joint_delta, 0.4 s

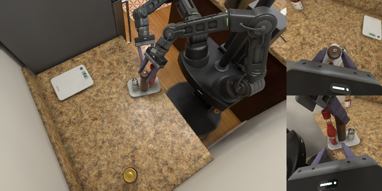R joints 113 67 110 130 -36 65 -59, 374 -226 100, 26 74 -62, 95 -32 0, 59. L joints -96 42 -52 101 -13 46 62, 458 -135 149, 57 6 -82, 9 -100 -1, 60. Torso joints 550. Camera 722 275 958, -22 -35 -91, -85 53 0

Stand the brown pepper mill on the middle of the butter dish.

L458447481457480590490524
